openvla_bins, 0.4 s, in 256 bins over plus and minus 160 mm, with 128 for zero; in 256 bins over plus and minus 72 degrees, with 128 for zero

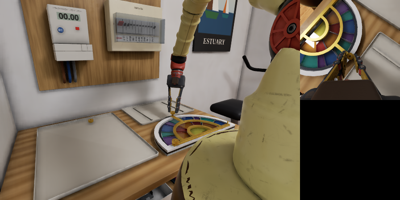R 123 48 835, -11 99 -5, -95 -9 29, 24. Base. Camera 361, 0 -96 -30

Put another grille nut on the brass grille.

128 132 130 128 128 128 29 128 128 128
